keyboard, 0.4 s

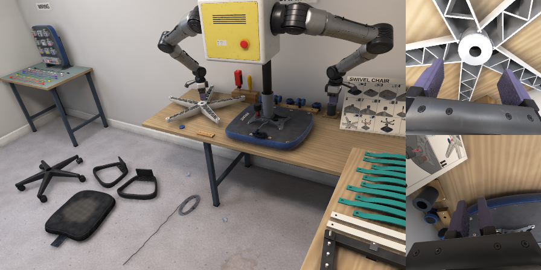R 614 822 1539, 0 100 -1, -54 -1 -84, 18. L -123 876 1966, 0 100 0, -4 0 100, 89. Base. Camera 1640, -7 52 85, 99 14 0

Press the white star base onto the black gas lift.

L> a14 f33 w1 x13
